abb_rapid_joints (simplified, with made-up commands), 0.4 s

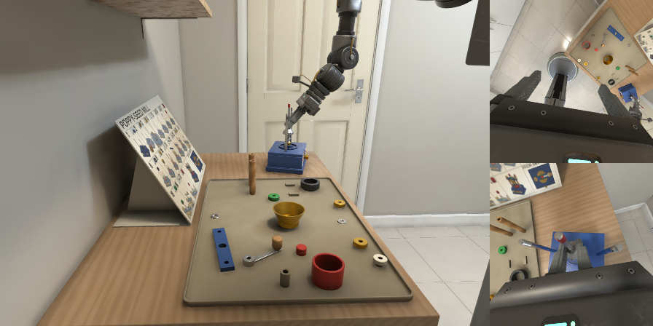R joints 44 107 -132 111 37 -20 -80, 172 -698 1017, 55 -33 -77, -51 -86 0, 18. L joints 154 -13 -132 87 -26 64 -156, 454 -50 1431, 0 0 -100, 0 -100 0, 110. Torso joints 936. Base. Camera 876 193 1275, -48 -81 -34, -86 51 -1
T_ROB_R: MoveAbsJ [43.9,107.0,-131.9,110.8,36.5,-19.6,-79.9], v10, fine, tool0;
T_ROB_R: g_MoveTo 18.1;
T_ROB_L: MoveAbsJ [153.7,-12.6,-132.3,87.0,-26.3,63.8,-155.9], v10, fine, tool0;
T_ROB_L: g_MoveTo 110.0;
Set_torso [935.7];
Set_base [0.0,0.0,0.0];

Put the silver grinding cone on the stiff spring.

T_ROB_R: MoveAbsJ [40.6,103.7,-132.4,109.0,40.5,-20.8,-78.7], v40, fine, tool0;
T_ROB_R: g_MoveTo 8.0;
T_ROB_L: MoveAbsJ [153.8,-12.6,-132.3,86.9,-26.3,64.0,-155.9], v10, fine, tool0;
Set_torso [934.4];
Set_base [-0.2,0.0,0.0];
